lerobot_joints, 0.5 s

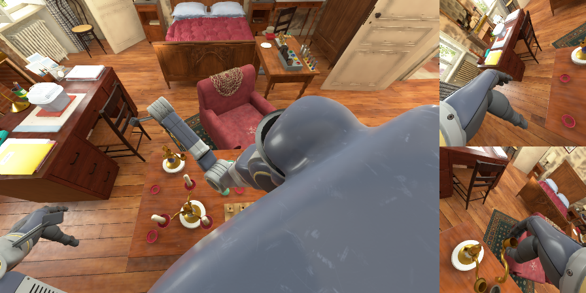R joints -9 31 4 86 -17 -82 22, 588 -194 318, 0 0 -100, 94 -34 0, 18, tips 14 31 124, 24 63 125, 6 65 125, -10 42 56, -22 42 51. L joints 35 16 -26 126 12 -103 -1, 421 240 385, 0 0 -100, -100 0 0, 96, tips 15 12 123, 21 -106 124, 4 -106 125, -13 -107 122, -28 -104 102. Torso joints 803. Base. Head -45 57. Camera 83 -49 871, 38 -38 -84, -71 -71 0
{"right_j1.pos": -8.7, "right_j2.pos": 30.7, "right_j3.pos": 3.7, "right_j4.pos": 85.8, "right_j5.pos": -16.9, "right_j6.pos": -82.2, "right_j7.pos": 22.1, "right_grip.pos": 18, "right_thumb_x.pos": 14.3, "right_thumb_y.pos": 31.3, "right_thumb_z.pos": 123.7, "right_index_x.pos": 23.8, "right_index_y.pos": 63.0, "right_index_z.pos": 125.2, "right_middle_x.pos": 6.0, "right_middle_y.pos": 64.8, "right_middle_z.pos": 124.7, "right_ring_x.pos": -9.8, "right_ring_y.pos": 42.4, "right_ring_z.pos": 56.2, "right_little_x.pos": -22.0, "right_little_y.pos": 41.5, "right_little_z.pos": 51.0, "left_j1.pos": 35.2, "left_j2.pos": 15.9, "left_j3.pos": -26.4, "left_j4.pos": 126.4, "left_j5.pos": 11.8, "left_j6.pos": -103.2, "left_j7.pos": -0.8, "left_grip.pos": 100, "left_thumb_x.pos": 15.1, "left_thumb_y.pos": 12.0, "left_thumb_z.pos": 123.1, "left_index_x.pos": 21.1, "left_index_y.pos": -105.7, "left_index_z.pos": 124.2, "left_middle_x.pos": 4.0, "left_middle_y.pos": -106.2, "left_middle_z.pos": 125.3, "left_ring_x.pos": -12.5, "left_ring_y.pos": -106.9, "left_ring_z.pos": 121.5, "left_little_x.pos": -28.1, "left_little_y.pos": -104.4, "left_little_z.pos": 102.2, "t1.pos": 803.4, "forward.pos": 0.0, "left.pos": 0.0, "turn_left.pos": 0.0, "pan.pos": -45.0, "tilt.pos": 57.3}

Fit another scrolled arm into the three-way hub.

{"right_j1.pos": -11.5, "right_j2.pos": 44.0, "right_j3.pos": 4.2, "right_j4.pos": 56.1, "right_j5.pos": -31.0, "right_j6.pos": -75.5, "right_j7.pos": 50.0, "right_grip.pos": 3, "right_thumb_x.pos": 17.7, "right_thumb_y.pos": 58.8, "right_thumb_z.pos": 112.2, "right_index_x.pos": 21.3, "right_index_y.pos": 48.6, "right_index_z.pos": 120.0, "right_middle_x.pos": 5.6, "right_middle_y.pos": 50.9, "right_middle_z.pos": 118.7, "right_ring_x.pos": -9.9, "right_ring_y.pos": 42.1, "right_ring_z.pos": 56.5, "right_little_x.pos": -21.6, "right_little_y.pos": 41.4, "right_little_z.pos": 51.2, "left_j1.pos": 35.3, "left_j2.pos": 15.9, "left_j3.pos": -26.3, "left_j4.pos": 126.6, "left_j5.pos": 11.8, "left_j6.pos": -103.3, "left_j7.pos": -0.8, "left_grip.pos": 100, "left_thumb_x.pos": 15.1, "left_thumb_y.pos": 12.0, "left_thumb_z.pos": 123.1, "left_index_x.pos": 21.1, "left_index_y.pos": -105.7, "left_index_z.pos": 124.2, "left_middle_x.pos": 4.0, "left_middle_y.pos": -106.2, "left_middle_z.pos": 125.3, "left_ring_x.pos": -12.5, "left_ring_y.pos": -106.9, "left_ring_z.pos": 121.5, "left_little_x.pos": -28.1, "left_little_y.pos": -104.4, "left_little_z.pos": 102.2, "t1.pos": 803.4, "forward.pos": 0.0, "left.pos": 0.0, "turn_left.pos": 0.0, "pan.pos": -44.9, "tilt.pos": 57.3}
